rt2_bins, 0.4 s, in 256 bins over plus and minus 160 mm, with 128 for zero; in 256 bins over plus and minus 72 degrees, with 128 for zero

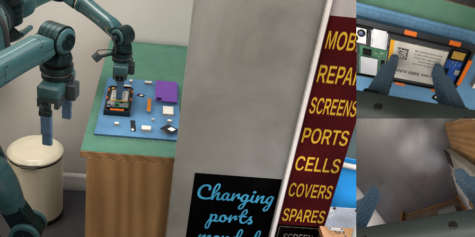R 360 -207 262, 0 0 -100, 0 100 0, 110. L 350 421 46, 0 0 -100, -17 98 0, 50. Base. Camera 728 -1193 880, -9 87 -48, 98 16 10

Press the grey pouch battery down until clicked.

0 128 128 128 128 128 128 0 128 128 140 127 128 129 139 128 128 128
